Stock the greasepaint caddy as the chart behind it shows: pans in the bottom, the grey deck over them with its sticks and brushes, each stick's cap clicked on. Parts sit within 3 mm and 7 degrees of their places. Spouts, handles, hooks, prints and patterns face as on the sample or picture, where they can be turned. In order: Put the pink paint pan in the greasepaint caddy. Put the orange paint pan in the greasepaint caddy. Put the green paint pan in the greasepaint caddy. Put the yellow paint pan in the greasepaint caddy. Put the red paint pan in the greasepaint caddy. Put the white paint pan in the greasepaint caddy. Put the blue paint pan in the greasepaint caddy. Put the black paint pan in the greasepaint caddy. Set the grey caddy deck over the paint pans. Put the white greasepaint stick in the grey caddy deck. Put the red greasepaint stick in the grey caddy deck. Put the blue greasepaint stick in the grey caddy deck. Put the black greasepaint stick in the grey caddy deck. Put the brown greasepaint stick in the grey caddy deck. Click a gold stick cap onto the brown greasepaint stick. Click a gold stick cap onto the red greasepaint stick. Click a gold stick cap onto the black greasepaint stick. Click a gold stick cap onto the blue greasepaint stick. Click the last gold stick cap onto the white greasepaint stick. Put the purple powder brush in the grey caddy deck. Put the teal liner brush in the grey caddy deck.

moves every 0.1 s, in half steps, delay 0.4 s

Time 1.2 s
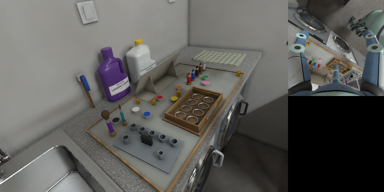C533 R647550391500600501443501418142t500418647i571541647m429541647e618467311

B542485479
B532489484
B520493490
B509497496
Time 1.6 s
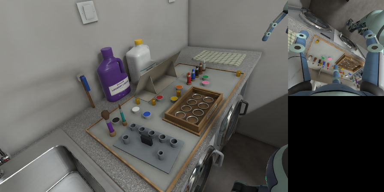C533 R639550411500600501437501423142t500418647i571541647m429541647e605467333

hold
hold
hold
hold
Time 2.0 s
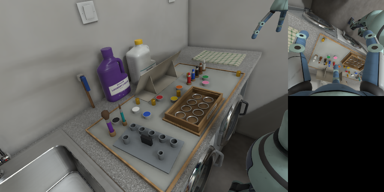C533 R637550418500600501434501425142t500418647i571541647m429541647e600467342

hold
hold
hold
R486500503t500511500i491495500m509495500
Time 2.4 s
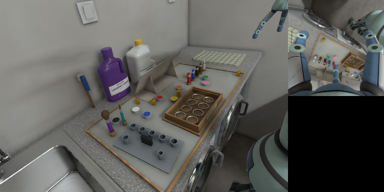C533 R638550418500600501434501425142t500418647i571541647m429541647e600467341

R469500508500502500500t500512500i490494500m510494500
R445502512500506500500t500511499i491495499m509495499
R423504515500508500500t500507499i491495499m509495499
R406508519500510500500t500506500i490495500m510495500
R400512521500514500500t500505500i489494500m511494500
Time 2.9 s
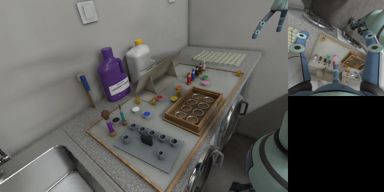C533 R636550418500600501434501425135t500425647i565538647m435538647e599467341

R396520522500516500500t500506500i489494500m511494500
R396526522500516502500t500507500i490494500m510494500
R401534523500516502500t500508500i490494500m510494500
R404542522500518502500t500508500i490494500m510494500
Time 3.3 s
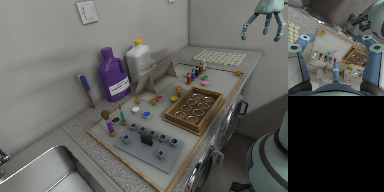C533 R618551422501600501429501430110t500435647i553531647m447531647e595467340

R408554519500518502500t500509500i490494500m510494500
R414562517500518502500t500509500i496497500m504497500
R424574517500518502500t500511500i496497500m504498500
R435584514500518502500t500511500
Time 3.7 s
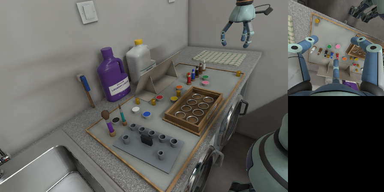C533 R596558426501600500421501439085t500444647i541524647m459524647e591468345

R449594511500516502500t500506499i489494498m511494498
R461600508500514500500t500504500i499500500m501499500
R473596507500512500500t500509498i490495497m510494497
R484590504500510502500t500502501i504502501m496502501
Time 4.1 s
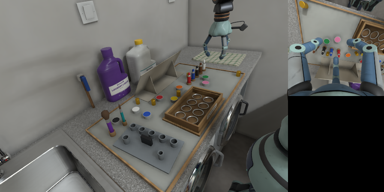C533 R578572430501600500413501450066t500456647i534519647m466520647e587472354

R492574500500508502500
R498552499
R500528500502502500500
R500510500
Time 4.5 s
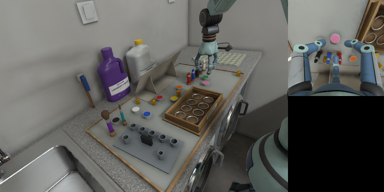C533 R570596432500600499408500460048t500466646i527515645m473515645e582479365

R500502500
hold
hold
hold
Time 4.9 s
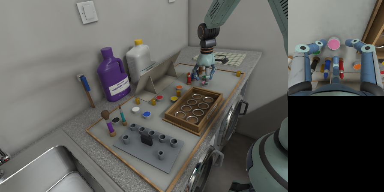C533 R570603432500600500407500462058t500463647i532518647m468519647e581482369

R507508502t500506500i495498500m505497500
R511516503
R509522502t500506500i495497500m505497500
R504522501t500506500i495497500m505497500
R502516500t500506500i495497500m505497500
Rt500506500i495497500m505497500
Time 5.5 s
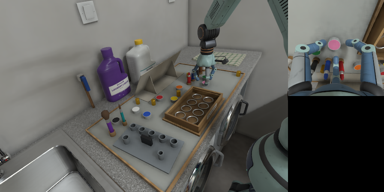C533 R571605433500600500407500462051t500467647i529517647m471517647e581483370

Rt500506500i495497500m505497500
Rt500506500i495497500m505497500
Rt500503499i497498499m503498499
Rt500506497i493496497m507496497
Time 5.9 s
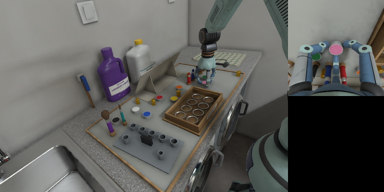C533 R572608433500600500407500462039t500474647i524514647m476514647e581484372

R498498500t500509495i489494494m511493494
R498484500500504500500i488493494m512493494
R497468497500508500500t500509496i489493495
R490454484500518500500
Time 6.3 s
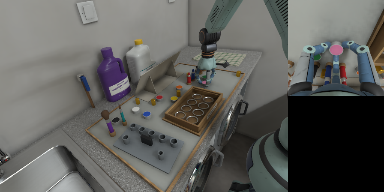C533 R572608433500600500407500462034t500476647i522513647m478513647e581484372

R480448470500526500500
R470454456500532500500
R467470449500536500500
R466482447498538500500
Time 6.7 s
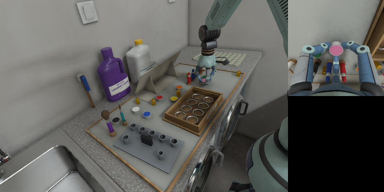C533 R571602431500600500405500469033t500477646i521512646m478513646e581481368

R464490447498538500500
R462494446500538500500
R461500444500538500500
R463510443498536500500
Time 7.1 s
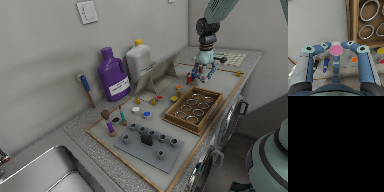C533 R564595421500600500400500495033t500477646i521512646m478513646e581475357

R463518443498534500500
R473530459500524500500
R484536477500516500500
R494524493498508500500
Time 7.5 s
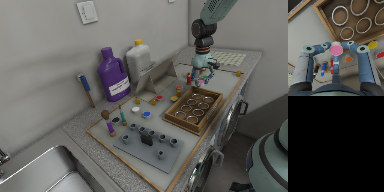C533 R555595409500600500403500523033t500477646i521512646m478513646e579472350

R500512498
hold
hold
hold
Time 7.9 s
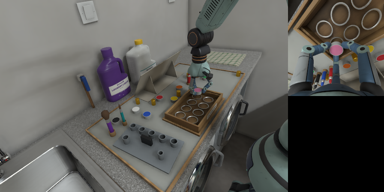C533 R551601403501600500407501536033t500477646i521512646m478513646e576473351

R498508500
R498516499
R498520499
R498518500
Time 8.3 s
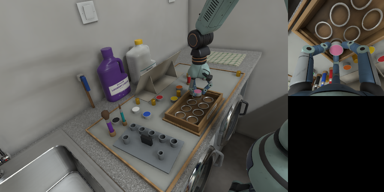C533 R551602403500600500407500536033t500477646i521512646m478513646e576473351

R500512500
Ri489494496m510493496
hold
hold
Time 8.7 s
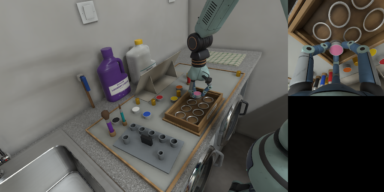C533 R551605403500600500407500536033t500476646i522512646m479512646e575475354

R500504500500500500500
Rt500505499i494497498m505497499
Rt500501500i499500500m500500501
Rt500498500i502501500m498501500
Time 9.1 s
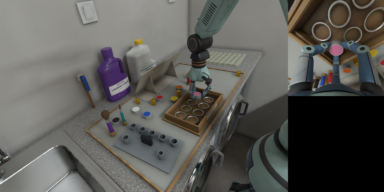C533 R551605403500600500407500536033t500476646i522512646m479512646e575475354

Rt500497499i503502499m496502500
R500498500i502501499m497502500
R500486500i501501500
R496470507t500499500m498501500
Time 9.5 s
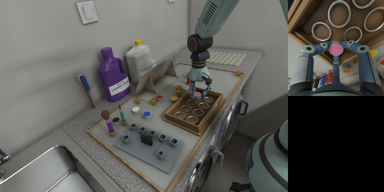C533 R551605403500600500407500536035t500475647i523513647m479513646e575475353

R488458519t500499500m499500500
R478462536t500499500m500500501
R465472556m500500501
R456484571500498500500t500499500
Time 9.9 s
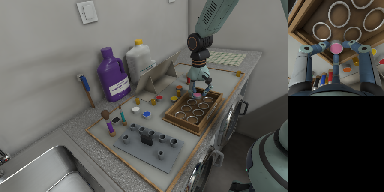C533 R550601404500600500407500536041t500472646i525514646m475514645e576474352

R451496578
R453506576
R460518564
R470526547
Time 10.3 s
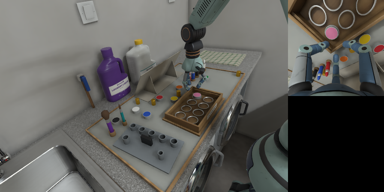C533 R542595416500600500406500535041t500471646i525514646m475514646e574476355

R484532527502498501500
R493526512m499500500
R499514502
R500504500500500500500
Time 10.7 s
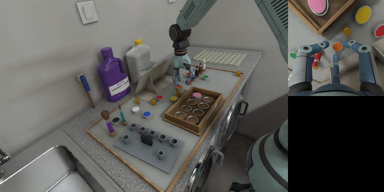C533 R535600429500600499406501535042t500471646i525514646m475514646e567485366

hold
hold
R502510500t500498500i502502500m498502500
R500522502
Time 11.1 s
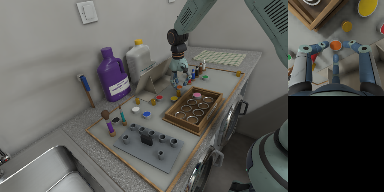C533 R534603429500600500406500534042t500471646i525514646m474514646e566487368

R500528502m499501500
R500526500
R500516498
R500506500
